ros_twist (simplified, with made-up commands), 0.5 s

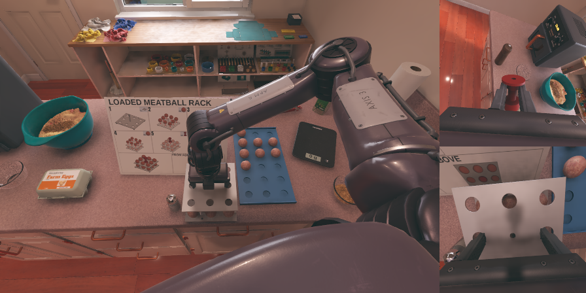R 405 -116 86, 7 -4 -100, -39 -92 1, 96. L 481 505 346, 61 42 -67, 77 -51 38, 21. Base. Head -23 53. Camera 124 -27 690, 55 -24 -80, -40 -92 0

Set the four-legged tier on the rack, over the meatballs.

right_twist: {linear: {x: -0.014, y: 0.004, z: 0.000}, angular: {x: 0.00, y: 0.00, z: 0.00}}
right_gripper: {position: 0.080}
left_twist: {linear: {x: 0.000, y: 0.000, z: 0.000}, angular: {x: 0.00, y: 0.00, z: 0.00}}
left_gripper: {position: 0.009}
cmd_vel: {linear: {x: 0.000, y: 0.000}, angular: {z: 0.000}}
head: {pan: 0.00, tilt: 0.00}
